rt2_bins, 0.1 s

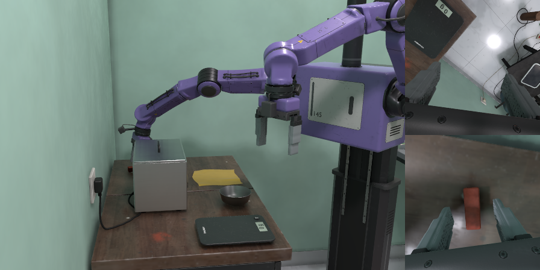R 438 -742 39, 20 -9 -98, -23 -97 4, 62. L 525 100 321, 0 0 -100, 0 100 0, 94. Base. Camera 1327 778 622, -62 -74 -26, -77 64 0

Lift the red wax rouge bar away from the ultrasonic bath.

0 128 128 127 129 126 126 100 128 128 128 128 128 128 0 128 128 128
